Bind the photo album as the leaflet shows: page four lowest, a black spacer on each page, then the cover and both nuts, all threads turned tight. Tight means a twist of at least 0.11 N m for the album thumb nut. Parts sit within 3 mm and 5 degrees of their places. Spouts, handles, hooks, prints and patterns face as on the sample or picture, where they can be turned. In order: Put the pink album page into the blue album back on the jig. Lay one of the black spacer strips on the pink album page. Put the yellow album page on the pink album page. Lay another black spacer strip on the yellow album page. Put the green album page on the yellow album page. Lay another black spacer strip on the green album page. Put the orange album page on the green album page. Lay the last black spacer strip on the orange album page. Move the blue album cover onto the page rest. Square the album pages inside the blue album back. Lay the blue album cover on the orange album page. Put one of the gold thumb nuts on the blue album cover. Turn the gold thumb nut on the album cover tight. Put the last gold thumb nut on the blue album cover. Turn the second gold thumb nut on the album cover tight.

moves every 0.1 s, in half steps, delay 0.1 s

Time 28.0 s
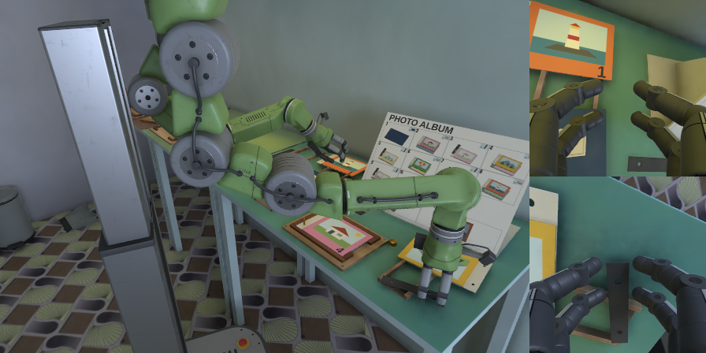C527 R584648390500600500449500414029t518477646i518523647m482523647r482479646e507580395 L558627528565573521560467427029t518523646i518478646m482477646r482523646e444588492

R494478503
R490470503r500499500
R481474510r500502500
R472484517
R466494520
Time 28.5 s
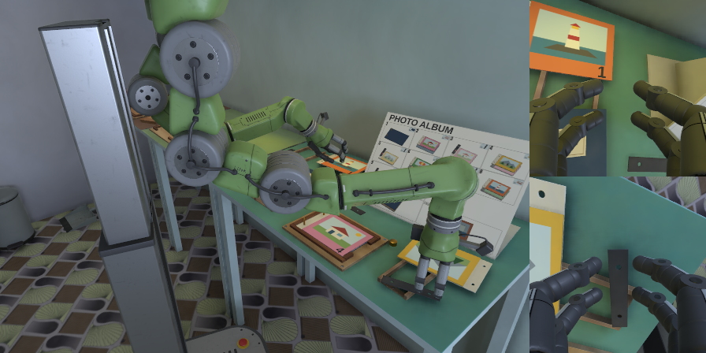C527 R581643392500600500449500414029t518477646i518523647m482523647r482475647e505579396 L558627528565573521560467427029t518523646i518478646m482477646r482523646e444588492

R468498517
R475500513
R485500508
R492498505
hold
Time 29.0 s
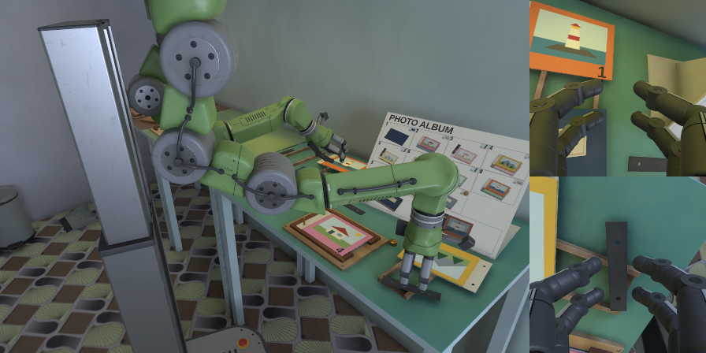C527 R575643395500600499449500414029t518477646i518523647m482523647r482477647e498580397 L558627528565573521560467427029t518523646i518478646m482477646r482523646e444588492

hold
hold
R498504498t500501500i500498500m500498500r500502500
R498512498502502500500t500504499i500493498m500493498r500507498
R498518500t500502500i500498500m500498500r500503500
R500520500t500502500i500497499m500497499r500504499
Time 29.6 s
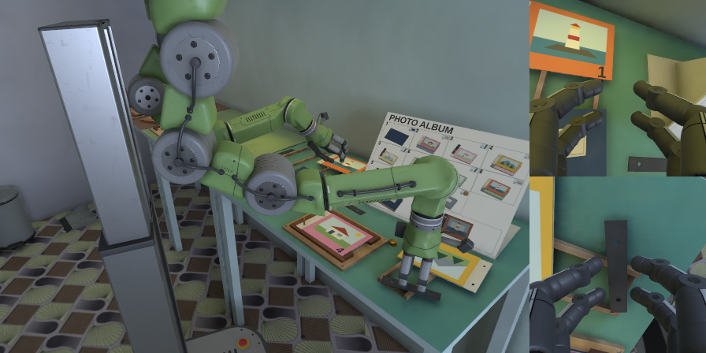C527 R575645395500600500448500415024t518479646i518519646m482519646r482480646e498581397 L558627528565573521560467427029t518523646i518478646m482477646r482523646e444588492

R498518500t500505499i500493498m500493498r500507498
R498514500t500504500i500497500m500496500r500504500
Rt500504501i500498501m500497501r500503501
Rt500503501i500499502m500499502r500502502
Rt500503501i500497501m500497501r500503501
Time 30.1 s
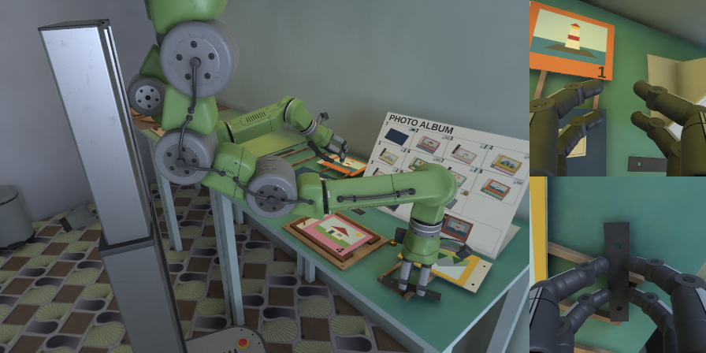C527 R575648395500600501448500415016t518484646i518516646m482515646r482485646e498582397 L558627528565573521560467427029t518523646i518478646m482477646r482523646e444588492

R498502498t500501500i500499500m500499500r500501500
Rt500505498i500493498m500493498r500508497
Rt500509496i500488495m500488495r500513494
Rt500512495i500484493m500483493r500517493
R498494500t500513494i500479490m500478490r500523489
R496482500t500514494i500478490m500477489r500524489
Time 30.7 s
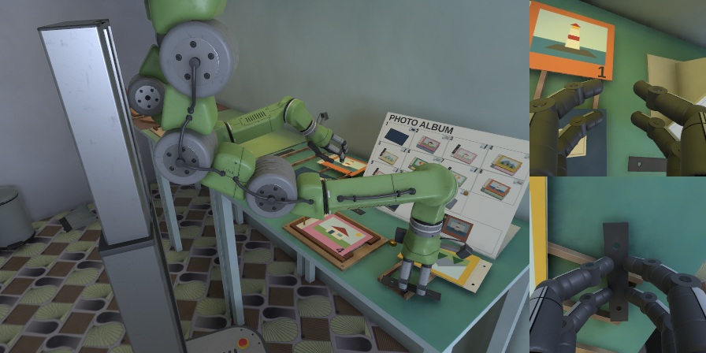C527 R575648395500600501448500415008t518489646i518513646m482513646r482487646e498582397 L558627528565573521560467427029t518523646i518478646m482477646r482523646e444588492

R496458504500498500500
R489442511500492500500i500478489r500524488
R472442539500480500500m500477489
R453454567500466500500t500514493
R441468587500456500500
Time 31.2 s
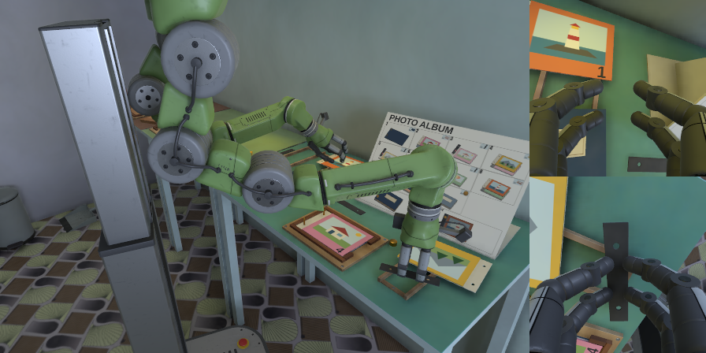C527 R573638398500600500454501411008t518489646i518513646m482513646r482487647e495579398 L558627528565573521560467427029t518523646i518478646m482477646r482523646e444588492

R439478591500454500500
R437488593500452500500
R437494593500452502500
R437500593500452502500
R437502593502452502500
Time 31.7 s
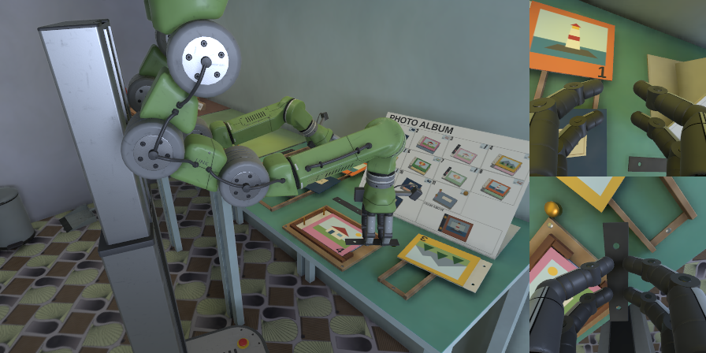C527 R557633421501600500493500400008t518489646i518513646m482513646r482487647e483577400 L558627528565573521560467427029t518523646i518478646m482477646r482523646e444588492

R437506593502452502500
R437510593502452500500
R437514593502452500500
R441516589502456502500
R448516576500462502500
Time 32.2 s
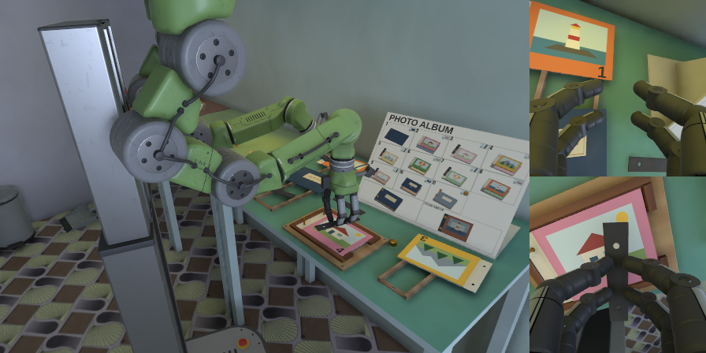C527 R541634445501600500535499406008t518489646i518513646m482513646r482487647e478578401 L558627528565573521560467427029t518523646i518478646m482477646r482523646e444588492

R456512563502468500500
R468510544502476500500
R481506526502486500500
R491502511
R496500502502498502500
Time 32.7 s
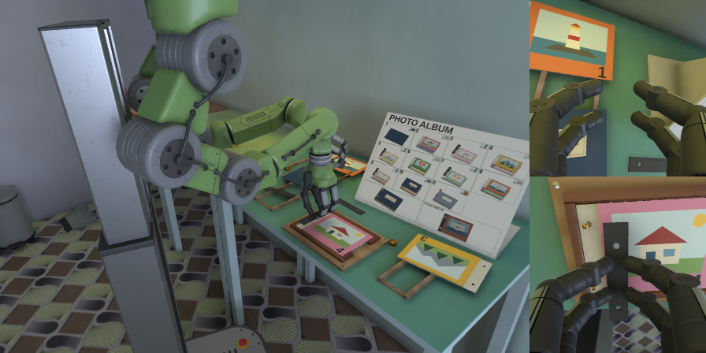C527 R531637459501600500557499418008t518489646i518513646m482513646r482487647e478579403 L558627528565573521560467427029t518523646i518478646m482477646r482523646e444588492

hold
hold
hold
hold
R497500506
R498502516
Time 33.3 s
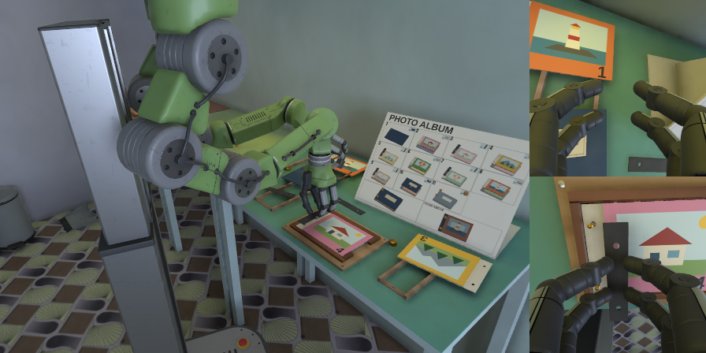C527 R531638460500600501558501418008t518489646i518513646m482513646r482487647e478579403 L558627528565573521560467427029t518523646i518478646m482477646r482523646e444588492

R497502528
R496502537
R495502533
R496502523
R497504510
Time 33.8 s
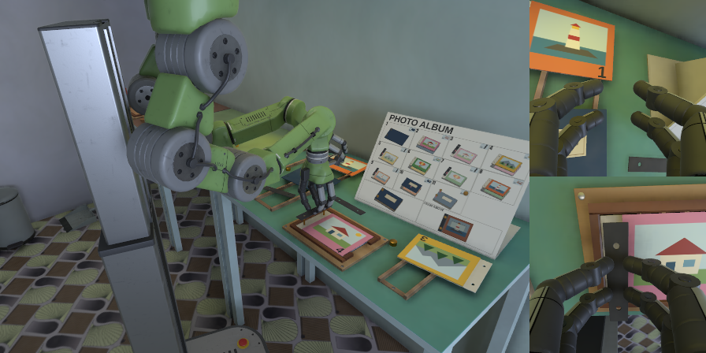C527 R531638467500600500558500418008t518489646i518513646m482513646r482487647e481580407 L558627528565573521560467427029t518523646i518478646m482477646r482523646e444588492

R498504502
R500506498
R500510498
R500512498
R498514498
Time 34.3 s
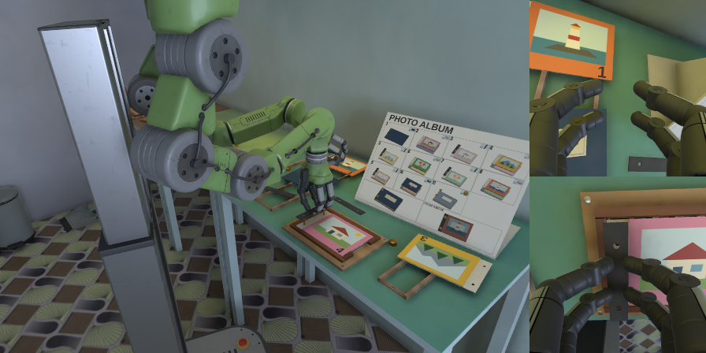C527 R530640468500600501558501418008t518489646i518513646m482513646r482487647e482580408 L558627528565573521560467427029t518523646i518478646m482477646r482523646e444588492

R498512500
R498512500
R498508498
R498508498
hold
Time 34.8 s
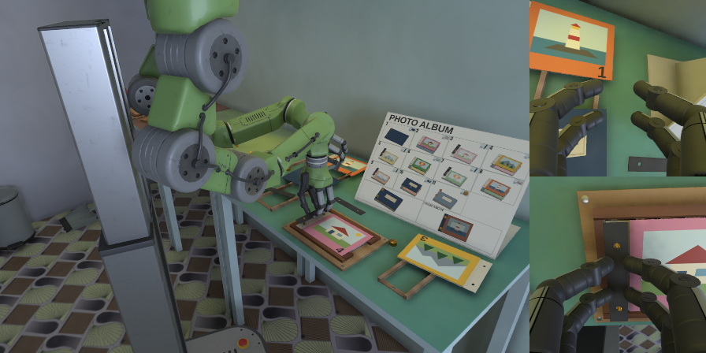C527 R530643468500600501558501419008t518489646i518513646m482513646r482487647e482581408 L558627528565573521560467427029t518523646i518478646m482477646r482523646e444588492

hold
R498506498
R500504498
R500500496
R500498496500500498500
R500500498
R498502500
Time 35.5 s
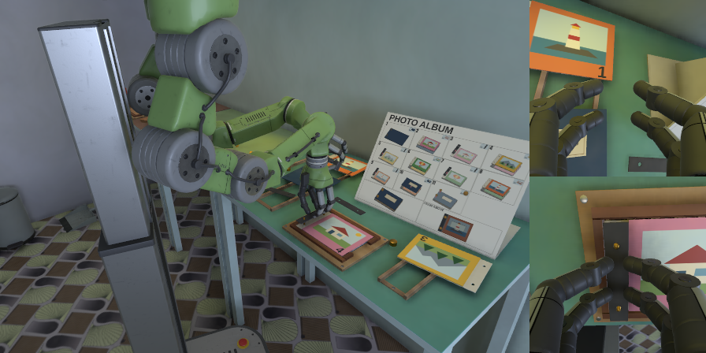C527 R531643468500600500558500419008t518489646i518513646m482513646r482487647e482581408 L558627528565573521560467427029t518523646i518478646m482477646r482523646e444588492

R498506498
hold
R498502498
hold
hold
hold
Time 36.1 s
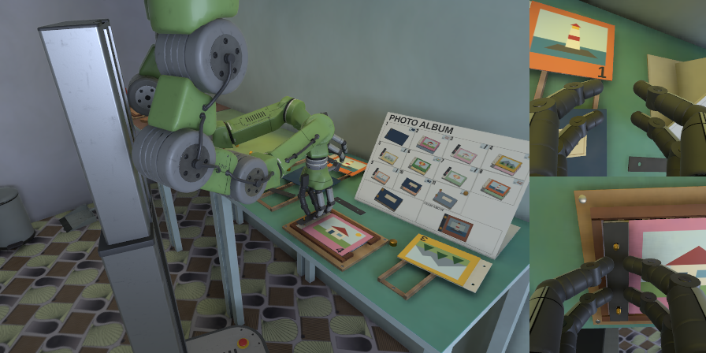C527 R531644468500600500558500419008t518489646i518513646m482513646r482487647e482582408 L558627528565573521560467427029t518523646i518478646m482477646r482523646e444588492

hold
hold
R500500498
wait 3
R500504498
R500510498
R498512498
R498512498
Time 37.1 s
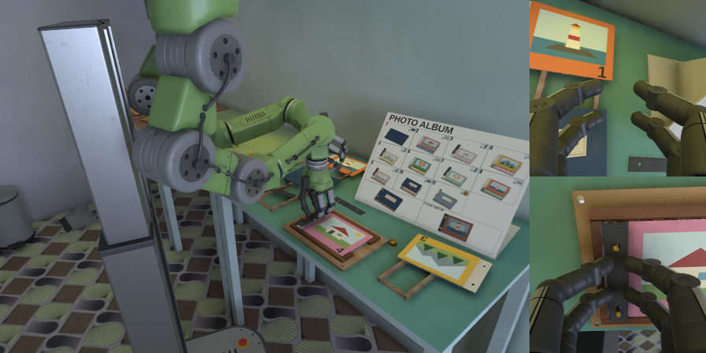C527 R531645468500600500558500419008t518489646i518513646m482513646r482487647e482582408 L558627528565573521560467427029t518523646i518478646m482477646r482523646e444588492

Rt500508496i500485493m500484493r500516492
Rt500497499i500499498m500498498r500502497
Rt500489501i500509500m500509500r500492500
Rt500488501i500511500m500511500r500490500
Ri500511501m500511501r500490501
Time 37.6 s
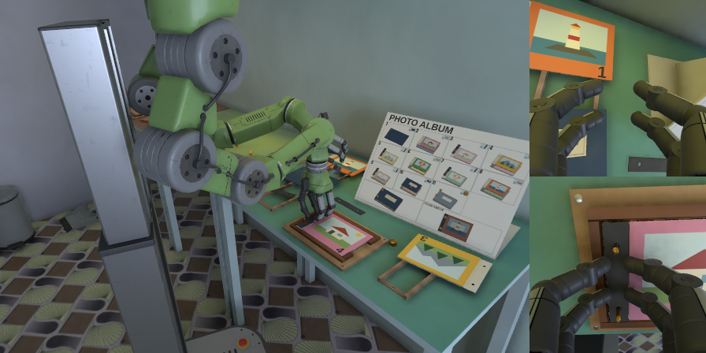C527 R531647468500600500558500419017t518483646i518516645m482516646r482484646e482583408 L558627528565573521560467427029t518523646i518478646m482477646r482523646e444588492

Ri500505501m500505501r500494501
Rt500499500m500501500
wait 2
R498498498
R498494498
R498488500t500497500i500503500m500503500r500496500
R498480500t500492500i500508500m500509500r500492500
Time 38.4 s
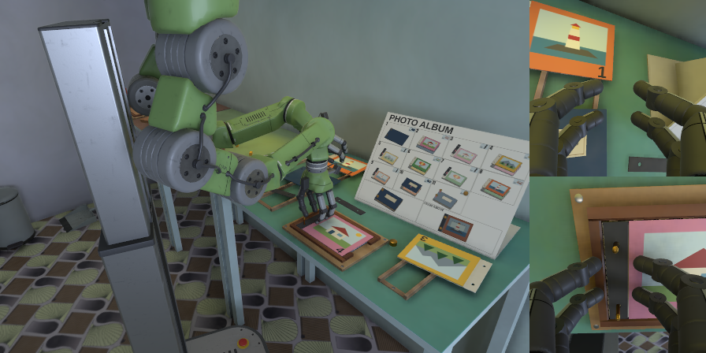C527 R531645468500600500558500419032t518476647i518524647m482523646r482476647e482582408 L558627528565573521560467427029t518523646i518478646m482477646r482523646e444588492

R500470498500502500500t500486500i500514500m500514500r500487500
R505464493500512500500t500483500i500517500m500517500r500483500
R513460489500524500500t500482500i500518500m500519500r500482500
R522468480500540500500t500482500i500519500m500519500r500481500
R530478475500554500500t500482500i500519500m500519500r500481500
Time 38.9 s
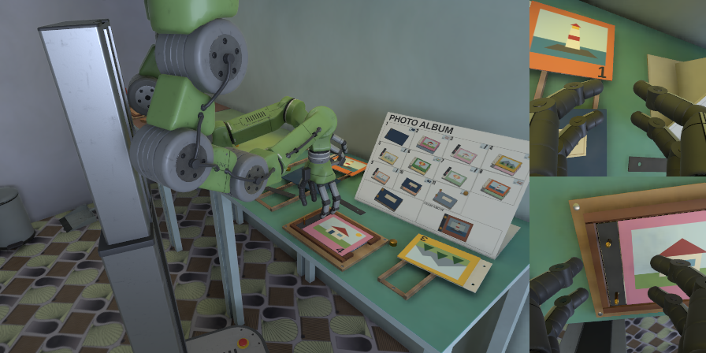C527 R533638466501600501548500412072t518455647i518543647m482544647r482456647e482580408 L558627528565573521560467427029t518523646i518478646m482477646r482523646e444588492

R535486470498562500500t500485500i500519499m500519500r500481499
R537488470500564500500t500482499i500519499m500519499r500481499
R537490470500564500500t500487500i500516499m500516499r500484499
R537492470500564500500t500492501
R535492470500564500500t500496500
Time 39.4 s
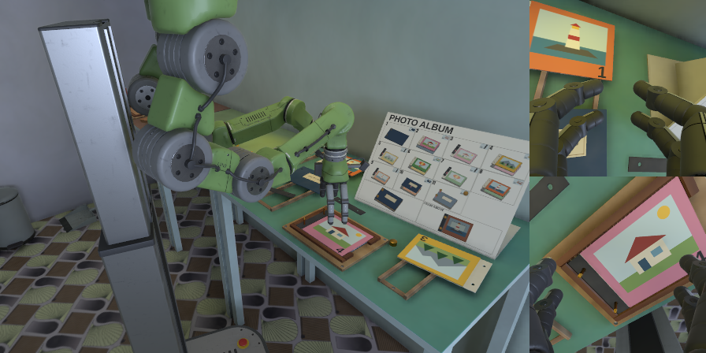C527 R543634459500600500494500400126t518429647i518572646m482572646r482428646e484580408 L558627528565573521560467427029t518523646i518478646m482477646r482523646e444588492

R535494470500564500500t500496499
R537492472500564500500t500498499
R537494470498564500500t500499500m500500501
R535494470498564498500
R535496470500564500500
